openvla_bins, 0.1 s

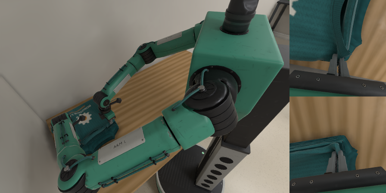R -219 159 964, 5 69 72, 68 50 -53, 4. L -382 267 869, 5 70 71, 67 51 -54, 5. Base. Camera 884, -5 -70 -72

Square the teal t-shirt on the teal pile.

129 130 127 128 128 128 45 129 130 128 128 128 127 36 128 128 128
